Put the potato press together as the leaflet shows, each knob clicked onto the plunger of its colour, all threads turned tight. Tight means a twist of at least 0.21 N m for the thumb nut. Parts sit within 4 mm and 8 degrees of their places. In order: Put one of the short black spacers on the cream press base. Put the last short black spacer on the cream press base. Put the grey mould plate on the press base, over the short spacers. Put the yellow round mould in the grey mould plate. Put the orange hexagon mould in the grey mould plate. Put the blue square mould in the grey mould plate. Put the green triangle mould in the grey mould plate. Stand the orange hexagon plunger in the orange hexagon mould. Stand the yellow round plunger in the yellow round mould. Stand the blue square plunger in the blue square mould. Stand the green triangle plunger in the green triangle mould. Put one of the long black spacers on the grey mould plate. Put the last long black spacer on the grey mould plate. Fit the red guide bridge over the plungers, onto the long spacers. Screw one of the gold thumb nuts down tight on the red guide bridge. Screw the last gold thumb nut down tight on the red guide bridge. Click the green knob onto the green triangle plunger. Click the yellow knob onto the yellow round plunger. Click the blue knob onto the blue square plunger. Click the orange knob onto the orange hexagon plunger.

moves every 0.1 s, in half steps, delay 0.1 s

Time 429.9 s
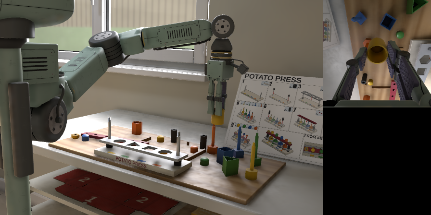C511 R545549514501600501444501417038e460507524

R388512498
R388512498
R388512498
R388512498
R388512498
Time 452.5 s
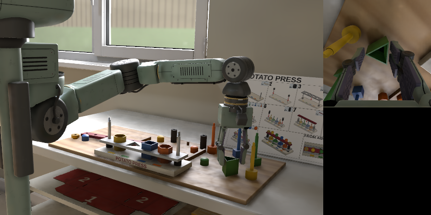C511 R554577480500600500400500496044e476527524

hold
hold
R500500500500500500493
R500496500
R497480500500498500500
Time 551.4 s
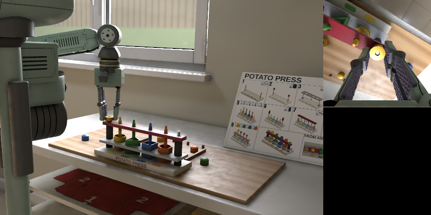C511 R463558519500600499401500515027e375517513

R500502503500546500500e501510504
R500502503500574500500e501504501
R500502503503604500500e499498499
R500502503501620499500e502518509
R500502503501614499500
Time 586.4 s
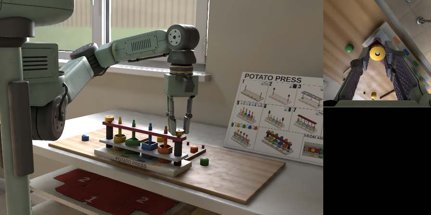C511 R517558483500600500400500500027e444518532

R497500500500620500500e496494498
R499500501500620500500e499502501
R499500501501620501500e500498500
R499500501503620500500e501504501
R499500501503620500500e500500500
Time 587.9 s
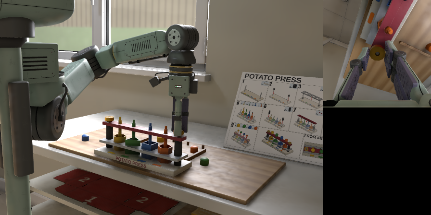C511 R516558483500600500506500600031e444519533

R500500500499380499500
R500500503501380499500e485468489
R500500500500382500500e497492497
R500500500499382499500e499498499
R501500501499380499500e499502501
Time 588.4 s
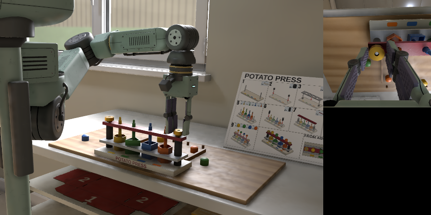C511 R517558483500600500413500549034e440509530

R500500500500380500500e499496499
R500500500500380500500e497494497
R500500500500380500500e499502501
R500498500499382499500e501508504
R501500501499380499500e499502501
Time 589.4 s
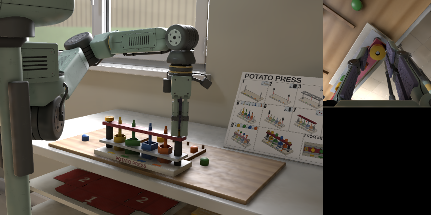C511 R516558483500600500516500401034e440509530

R500500500500382500500e499494499
R500500500500380500500e500498500
R499500499500382500500e501504501
R499500499499378499500e500502500
R500500500499378499500e499498499
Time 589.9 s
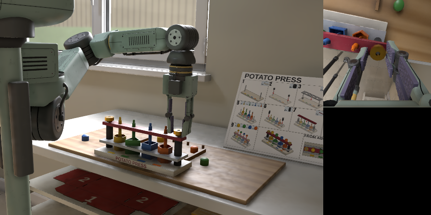C511 R516558483500600500596500471034e440509530

R500500500500396500486e495486494
R500500500500480500500
R500500500500568500500
R500502500500614500500e526558520
R499500499501620501500
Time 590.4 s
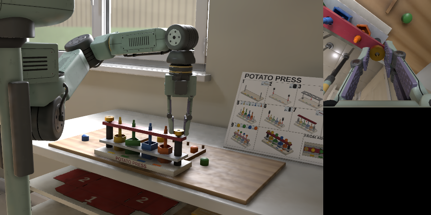C511 R517558483501600500598499479027e442514531

R499502499501622501500e515528508
R499502499501622501500e499500501
R497502500501624501490e501504501
R497502500501624501500e500502500
R497502500501624501500e499496499
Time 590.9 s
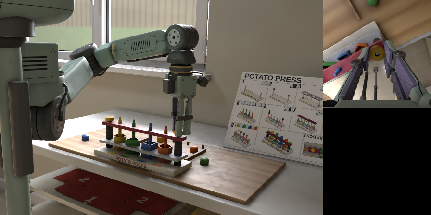C511 R517558483501600500523500403027e443518533

R496502501503620503500e504500499
R496502501503620503500e501496499
R496502501503624503500e504504502
R497502503503622500500e501500499
R497502503503622500500e497492497
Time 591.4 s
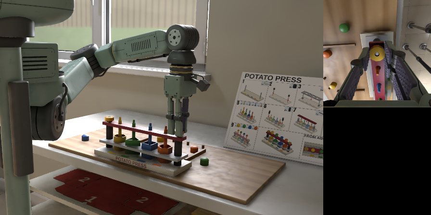C511 R517558483501600500431500428027e444518533

R497502503503622500500e500500500
R497502503503624500500e500498500
R498502504503624500500e500494497
R500502503503624500500e500500500
R500502503501622499500e499498499
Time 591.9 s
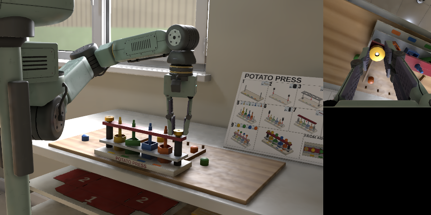C511 R517558483500600500405500532027e444517532

R500502503501620499500e501506501
R500502503501624499500e501500499
R501502501501622499500e496492498
R501502501501622499500e500500500
R501502501501612499500
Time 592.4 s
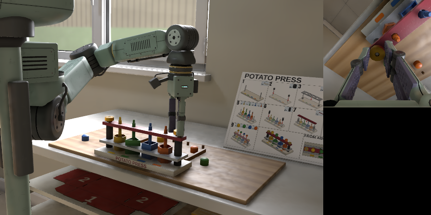C511 R516558483500600500488500599027e444517533

R501502501501572499500
hold
hold
hold
R501502499501450499510
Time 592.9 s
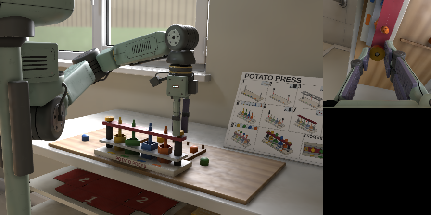C511 R516558483500600500530500595027e445522533

R501500499501400499507e478450487
R500500500500380500500
R500500500500382500500
R501500501499378499500e485468489
R500500500499380499500e496494498
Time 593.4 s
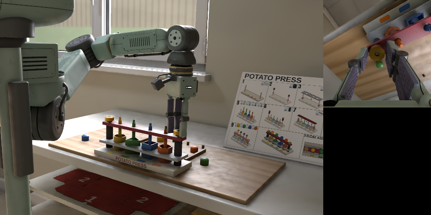C511 R517558483500600501442499582034e441511530

R500500500500382500500e496494498
R500500500500378500500e499496499
R500498500500380500500e499502501
R500500503500380500500e497498500
R501500501500380500500e499502501
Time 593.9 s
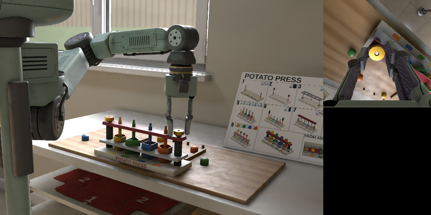C511 R517558483500600500401500485034e440509530

R500500500501378499500e498506504
R500500500501378499500e497496500
R500500500499380499500e497498500
R500500500499380499500e499502501
R499500501500380500500e499498499
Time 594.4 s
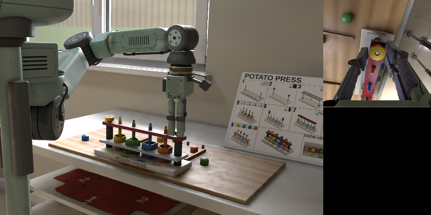C511 R517558483501600500484501401034e440509530

R499500499500382500500e500502500
R499500499499382499500e501506501
R500500500499380499500e500500500
R500500500500380500500e500498500
R500500500500378500500e501496499
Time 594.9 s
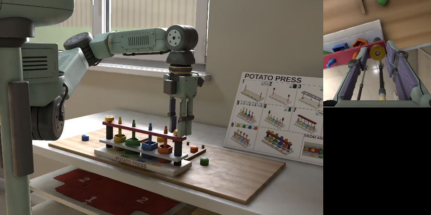C511 R516558483501600501581500441034e440509530

R500500500500380500500e497492497
R500500500499380499500e500502500
R500500500499394499486e497494497
R500500500500474500500
R500500500501562501500
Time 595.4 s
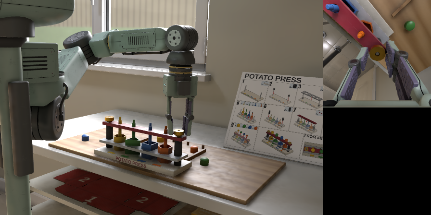C511 R516558483501600501598499520029e439508530

R500502500500604500500e522554518
R500502500499614501500
R500502500500614500500e512528508
R500502500500612500490e504510502
R500502500501612501500e501504501
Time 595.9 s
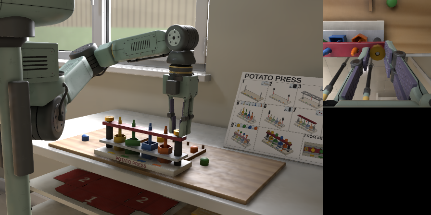C511 R517558483501600500576500435027e443517532

R500502500501614501500e500498500
R500502500501614501500e500498500
R500502500501612501500e499494499
R499502499501614501500e500500500
R499502499501608501500e500498500
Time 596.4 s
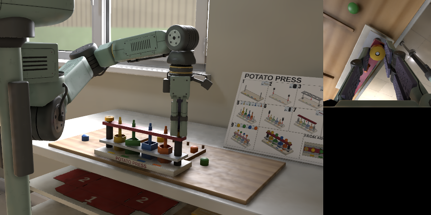C511 R517558483500600500482500402027e443517532

R497502500501582501500
R497502500500554500500
R497502500500540500500e506508500
R497502500501538501500e499494499
R497502500501536501500e493482495
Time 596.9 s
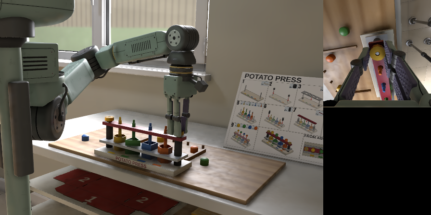C511 R517558483501600500428500430027e444519533

R497502500501542501500
R497502500501568501500e500500500
R497502500500590500500e500502500
R497502500500578500500
R497502500501552501500e500498500
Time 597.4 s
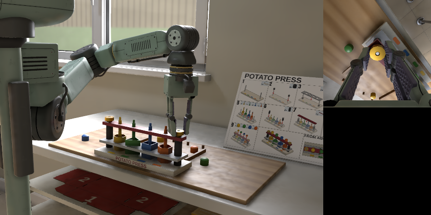C511 R517558483500600500401500487027e444519533

R499502501501542501500e493482495
R499502501500538500500
R499502501500536500500
R499502501501542501500e500504503
R499502501503568500500e497496500
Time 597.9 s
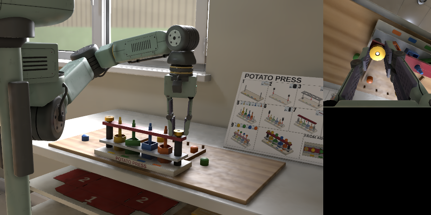C511 R517558483500600500403500525027e444518533

R499502501503590500500e496492498
R499502501501578501500e497490497
R499502501501552501500
R499502501501540501500
R499502501501538501500e504508502
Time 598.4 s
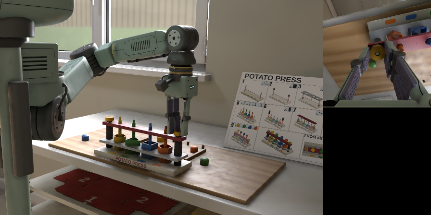C511 R517558483501600500433500574027e444517532

R499502501501538501500e496492498
R499502501501534501500e490480495
R499502501501522501500
hold
hold
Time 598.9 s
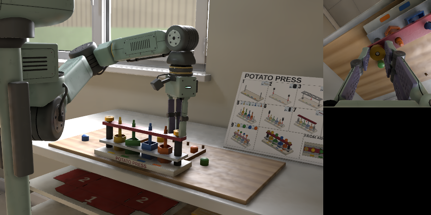C511 R517558483501600500456500590027e443517532

R499502501501548501500e505510503
R499502501501588501500e500504503
R499502501501566501500
R499502501501524501500
hold
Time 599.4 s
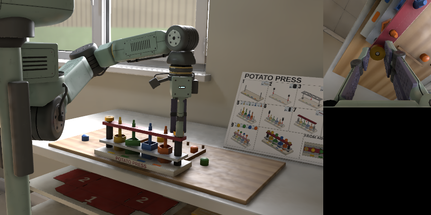C511 R517558483500600500496500600027e443517532

hold
R499502501500500500510
R499502501500500500508
hold
hold
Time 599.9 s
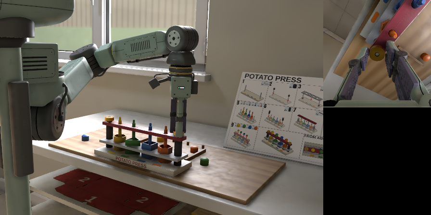C511 R516559483500600500497500600035e443518533

R500496500
R500478500
R501462499
R504464502500490500500
R507476505500478500507e496470490
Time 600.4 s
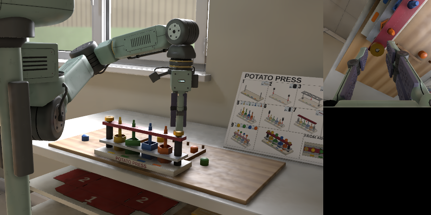C511 R517553483500600500496500600035e444516532

R512486508500460500500
R515494511500444500500
R520500514500434500500
R522500515501428499500
R520502514501428499500e509494495
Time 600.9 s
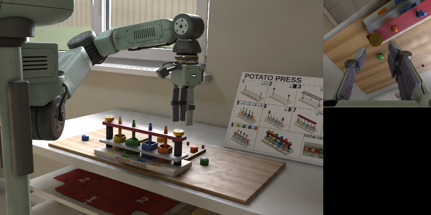C511 R521551486500600500451500587042e443508529

R519502515500428500500e511502498
R522504515500428500500e514506501
R520504514501428499500e514506501
R520506514500428500500e509496498
R520510514499428499500e510502499
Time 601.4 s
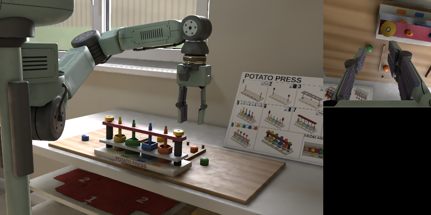C511 R526552490500600501407499537042e446507528

R522512513500426497500e513510502
R520518514501426499500e511504498
R522526515500426500500e513510502
R522534515500428500500e514522506
R522542515500428500500e512516505
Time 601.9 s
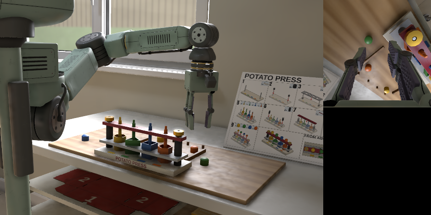C511 R533558494500600501407500462042e450510528

R519544515501430499500
R518542514501434499500e510518505
R516544512501442499500e512536511
R512546508499460499500e509534510
R505544503499478499500
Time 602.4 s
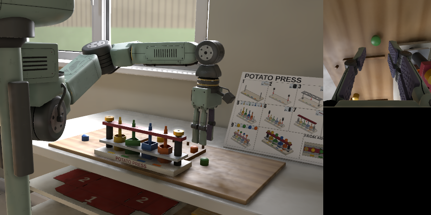C511 R537569497499600501438500421042e453514529

R501528501
hold
hold
hold
R500512500
R499528499
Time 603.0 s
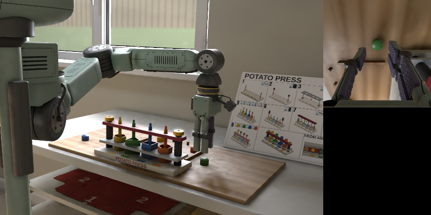C511 R538574498500600500443500418042e453518530

R500538497
R501538499
R500534500
R500524500
R500512500
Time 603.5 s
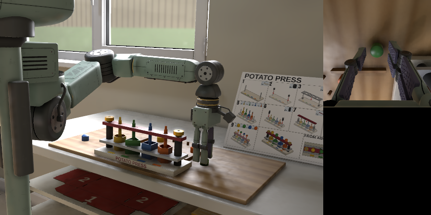C511 R538582497500600500443500418042e454521531

R500504500
hold
R500500500500500500472
hold
hold
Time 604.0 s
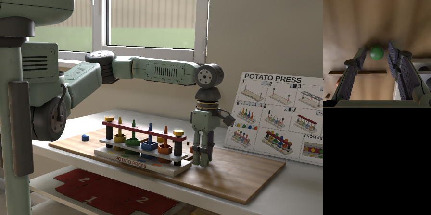C511 R538584497500600500443500418041e454522532

hold
hold
hold
hold
hold
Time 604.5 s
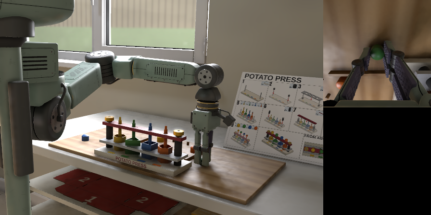C511 R538584497500600500443500418024e454522532

R500496500
R497480500
R491462502
R473448506
R451438509
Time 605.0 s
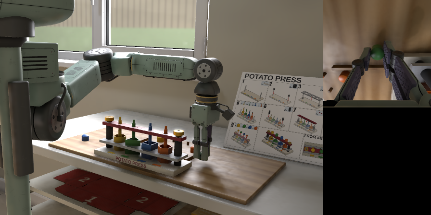C511 R535577498500600501443501418023e451518531

R436436512
R428434513
R424432514
R424434514
R424438514
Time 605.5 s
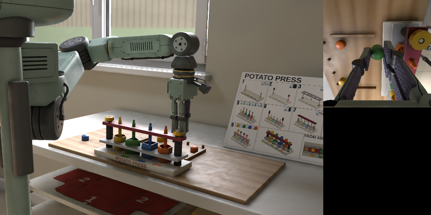C511 R518560501501600501443501418023e435512531

R420442515
R411452518
R406466517
R406476517
R411480518
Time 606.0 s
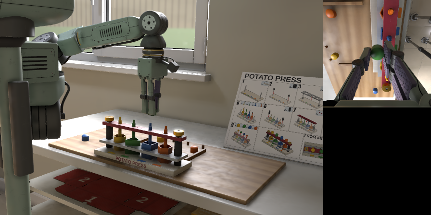C511 R495548505501600501443501418023e413510529

R430490514
R450502510e449504482
R473520506e460492479
R489532502e477494486
R497524500
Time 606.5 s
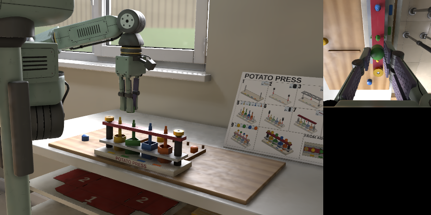C511 R480549508500600500443500418023e395512524

hold
hold
hold
R503500500
R506502497
R509502495
